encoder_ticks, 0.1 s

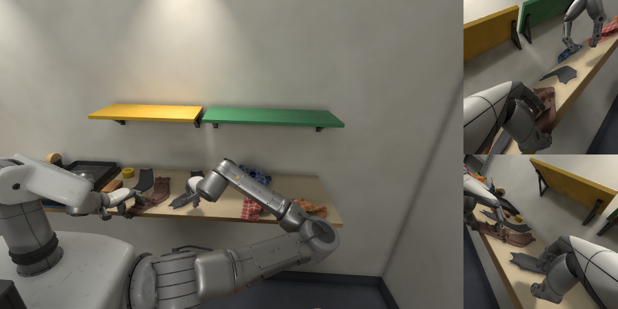R joints 45 72 -22 132 -116 65 -142, 523 -174 63, 30 16 -94, 82 46 34, 31, tips 15 27 134, 24 74 135, 6 75 135, -11 75 131. L joints 71 60 -60 139 -145 74 -105, 520 62 5, 37 -17 -91, -83 38 -41, 48, tips 13 -19 134, 25 -83 136, 6 -83 136, -11 -84 131. Torso joints 500. Base. Camera -238 -360 622, 91 4 -42, 5 -100 2
2564,2869,1793,3548,724,2782,434,31,15,27,134,24,74,135,6,75,135,-11,75,131,2861,2727,1369,3629,397,2887,857,48,13,-19,134,25,-83,136,6,-83,136,-11,-84,131,500,0,0,2048

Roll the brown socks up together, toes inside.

2564,2869,1793,3549,724,2782,434,31,14,27,134,24,74,135,6,75,135,-11,75,131,2845,2727,1368,3644,353,2888,869,51,14,-18,134,25,-84,136,7,-85,136,-11,-84,131,500,0,0,2048
